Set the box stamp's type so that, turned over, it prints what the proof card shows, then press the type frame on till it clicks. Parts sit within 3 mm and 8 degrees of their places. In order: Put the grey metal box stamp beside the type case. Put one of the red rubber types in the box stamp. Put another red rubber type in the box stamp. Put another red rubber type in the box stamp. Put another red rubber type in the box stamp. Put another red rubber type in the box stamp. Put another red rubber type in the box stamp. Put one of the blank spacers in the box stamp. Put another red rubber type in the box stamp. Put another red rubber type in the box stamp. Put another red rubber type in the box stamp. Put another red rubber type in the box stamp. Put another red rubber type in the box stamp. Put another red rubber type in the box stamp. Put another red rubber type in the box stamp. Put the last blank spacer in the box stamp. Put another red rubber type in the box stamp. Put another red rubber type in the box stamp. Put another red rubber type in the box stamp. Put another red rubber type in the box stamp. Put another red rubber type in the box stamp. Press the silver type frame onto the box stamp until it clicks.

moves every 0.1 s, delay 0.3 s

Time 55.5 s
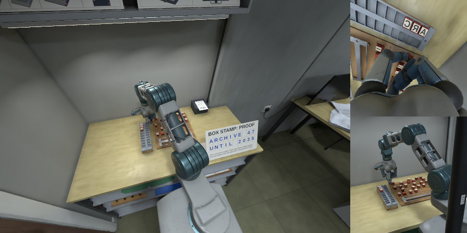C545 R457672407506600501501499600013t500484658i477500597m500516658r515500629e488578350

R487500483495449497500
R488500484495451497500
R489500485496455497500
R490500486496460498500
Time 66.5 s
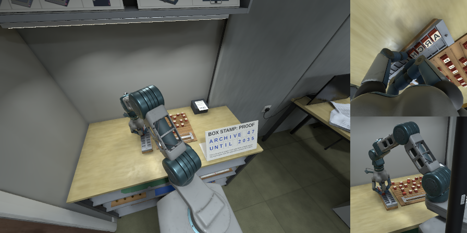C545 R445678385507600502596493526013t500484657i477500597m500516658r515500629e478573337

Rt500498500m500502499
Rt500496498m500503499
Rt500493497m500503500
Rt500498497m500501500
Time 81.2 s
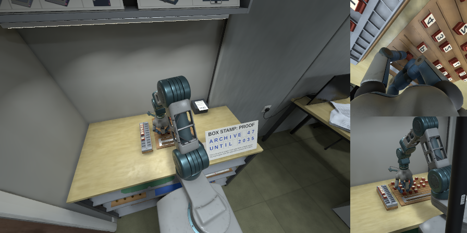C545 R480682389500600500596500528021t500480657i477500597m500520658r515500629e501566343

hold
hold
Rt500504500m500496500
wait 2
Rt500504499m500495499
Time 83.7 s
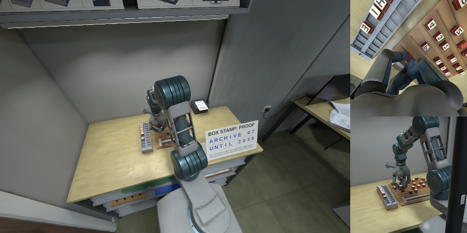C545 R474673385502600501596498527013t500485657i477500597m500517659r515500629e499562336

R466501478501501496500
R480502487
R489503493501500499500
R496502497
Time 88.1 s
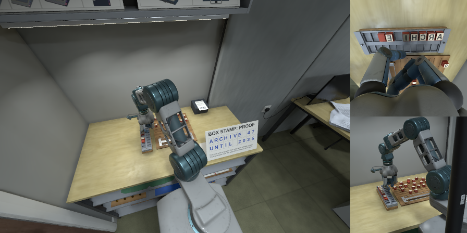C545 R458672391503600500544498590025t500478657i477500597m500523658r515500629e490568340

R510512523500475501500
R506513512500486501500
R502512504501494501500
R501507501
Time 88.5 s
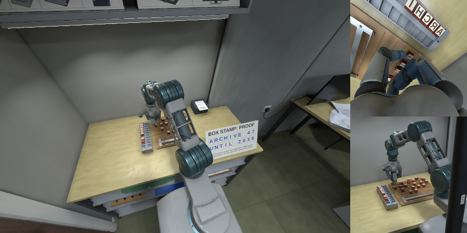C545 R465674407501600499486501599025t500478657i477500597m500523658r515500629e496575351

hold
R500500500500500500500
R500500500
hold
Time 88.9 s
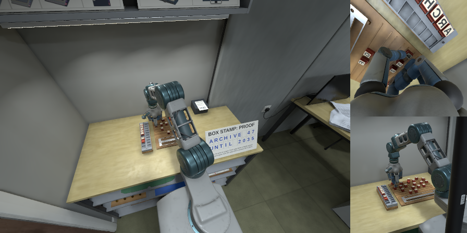C545 R466678409500600500477500597025t500478657i477500597m500523658r515500629e497578354

R500503500
R499509500
R499513500
R500512500
R501508499
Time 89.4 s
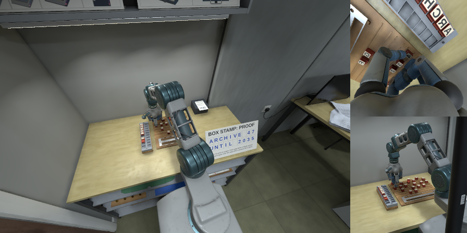C545 R466679409500600500477500597025t500478657i477500597m500523658r515500629e497578355

R500504500
hold
R500500500
hold
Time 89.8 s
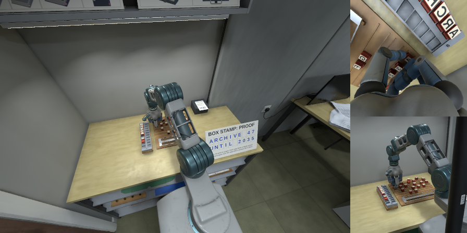C545 R466683409500600500477500597025t500478657i477500597m500523658r515500629e496580356

Rt500506500m500493499
hold
hold
Rm500497500
Rt500503500m500496500
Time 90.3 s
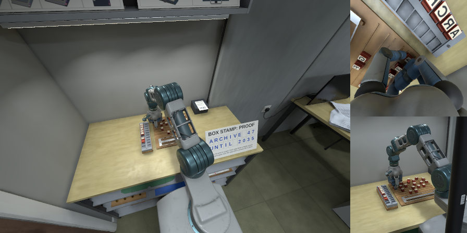C545 R466684409500600500477500597019t500481657i477500597m500520658r515500629e496580356

Rt500504499m500495499
Rt500505499m500493499
Rt500505498m500492498
Rm500492496
Rt500505496
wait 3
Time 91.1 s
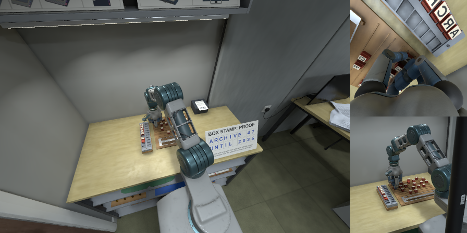C545 R466684409500600500477500597013t500484658i477500597m500516659r515500629e496580356

hold
R500495500
R500489500
R500481499
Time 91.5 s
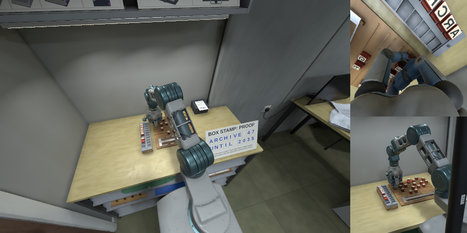C545 R466684409500600500477500597013t500484657i477500597m500516658r515500629e496580356

R499476497500502499500
R496478490500510499500
R493483482500519499500
R489490470501530498500
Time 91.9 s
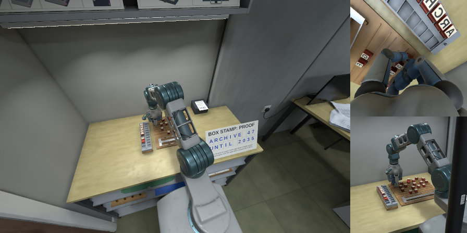C545 R466679409500600500477500597013t500484657i477500597m500516658r515500629e497578355

R486496459502540497500
R483499451502547496500
R482500448503551496500
R482500448504552497500e484487468
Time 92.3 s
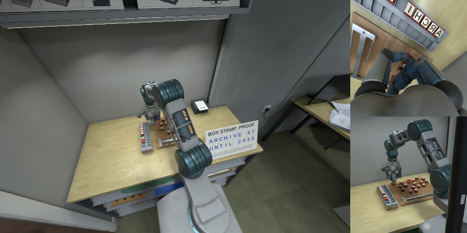C545 R463672402501600501503499600013t500484657i477500597m500516658r515500629e495572347

R482500449505550497500e485489469
R485500457504543497500e486492473
R488500466503535498500
R493502478502523499500
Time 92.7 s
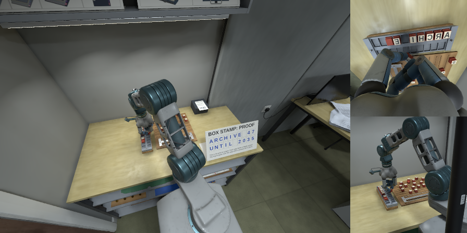C545 R456672380507600502568493573013t500484657i477500597m500516658r515500629e489565334

R497503488502512499500
R499503495501505499500
hold
hold
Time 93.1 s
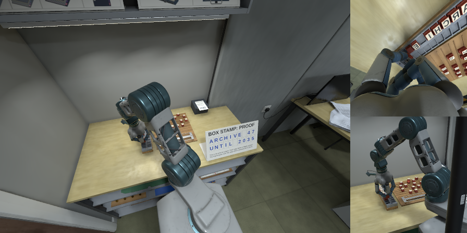C545 R451672366511599503595488530013t500484657i477500597m500516658r515500629e484563324

hold
R500505500500500498500
R499511500501500495500
R498512499
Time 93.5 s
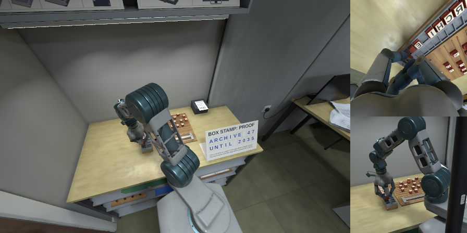C545 R451673364512599504596487526013t500484657i477500597m500516658r515500629e483563323

R497509499
R501506500499500505500
R503504501498500510500
R504502502498500509500
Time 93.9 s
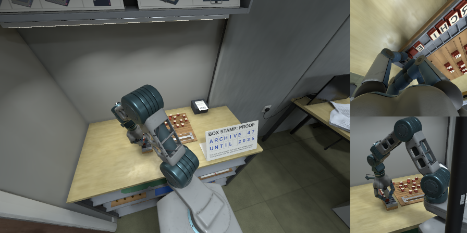C545 R451677364517598504595482526013t500484657i477500597m500516658r515500629e479565324

hold
R500500500
hold
hold
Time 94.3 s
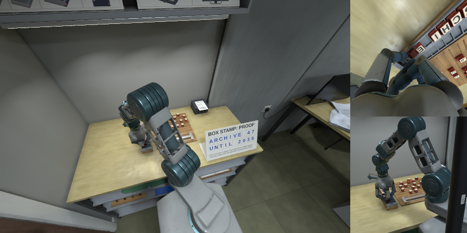C545 R450679364507600502596493526013t500484657i477500597m500516658r515500629e482564326

Rt500496500m500504500
Rt500494500m500506500
Rt500493500m500507500
Rt500497500m500503500
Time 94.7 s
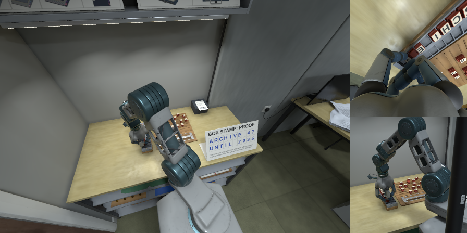C545 R451679364507600502596493526013t500484657i477500597m500517658r515500629e483564326

Rt500501501m500499500
hold
hold
Rm500499499
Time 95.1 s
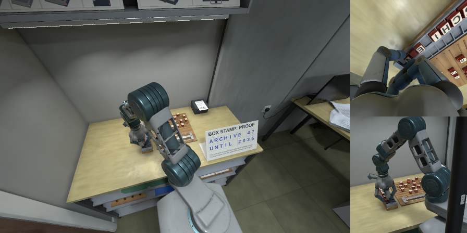C545 R451679364507600502596493526026t500478657i477500597m500522658r515500629e483564326

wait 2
R500496500
R501491500
R502490502500499500500
R504492505500496500500
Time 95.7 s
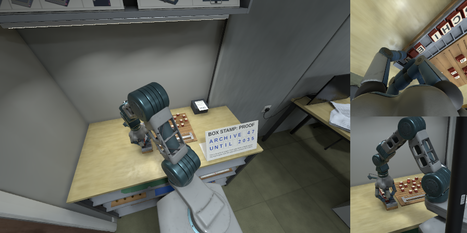C545 R451678364507600502596493526021t500480658i477500597m500520657r515500629e483564326

R512495513499489500500
R522498522498482500500
R533500535498472501500
R542500544497464501500
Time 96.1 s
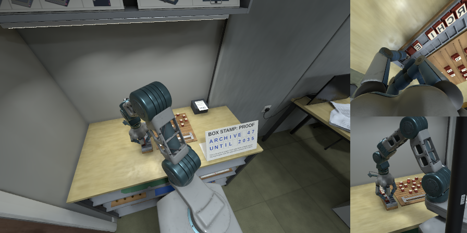C545 R452675366507600502595493530021t500480658i477500597m500520657r515500629e485562325

R548500550497458502500
R551500554498456502500
R553500555498454502500
R552500554498455502500
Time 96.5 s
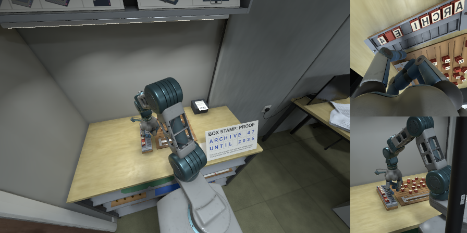C545 R467675381505600501573495568021t500480658i477500597m500520657r515500629e494563334

R549500550499458502500
R543501545500462501500
R532503534500470501500
R522506524500480501500
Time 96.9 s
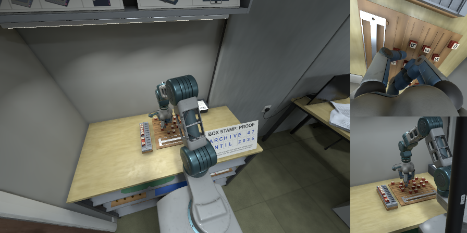C545 R488675404501600500517500599021t500480658i477500597m500520657r515500629e508568348

R512508513501489500500
R505509505501495500500
R500506501
hold
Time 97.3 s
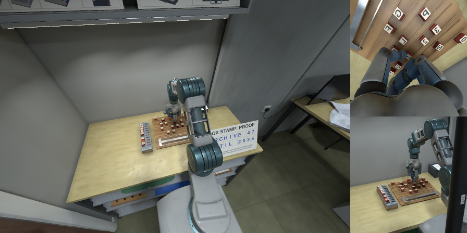C545 R501676417500600499479501598021t500480658i477500597m500520657r515500629e518574357

hold
hold
R500506500
R501512500
R501514500
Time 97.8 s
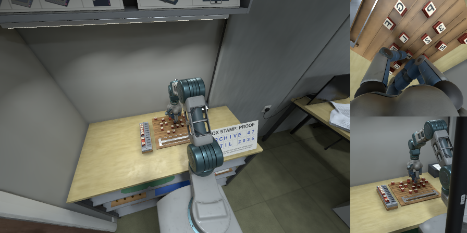C545 R501678418500600500476500597021t500480658i477500597m500520657r515500629e518575359

R500511500
hold
R500502500
hold
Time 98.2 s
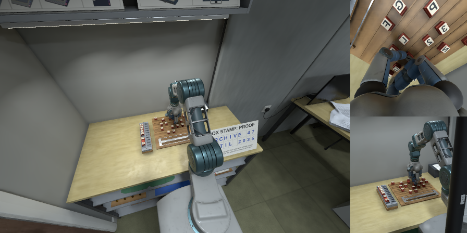C545 R501682418500600500476500597021t500480658i477500597m500520657r515500629e518577360

hold
hold
Rt500504500m500496500
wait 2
Rt500503499m500497500
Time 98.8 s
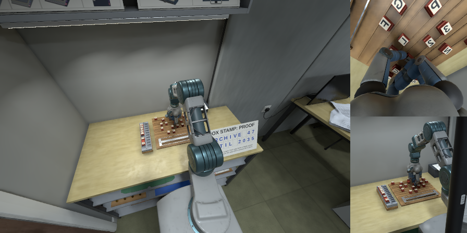C545 R501684418500600500476500597021t500480658i477500597m500520657r515500629e518578361

Rt500504499m500496500
Rt500505499m500495500
Rt500505499m500494499
Rt500506498m500493497
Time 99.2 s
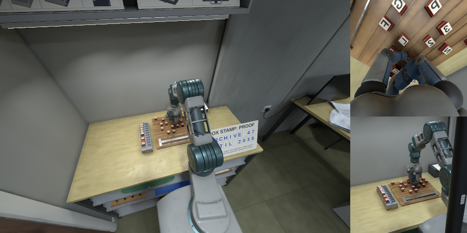C545 R501684418500600500476500597015t500483658i477500597m500517658r515500629e518578361

Rm500492495
Rt500506496m500493495
hold
hold
hold
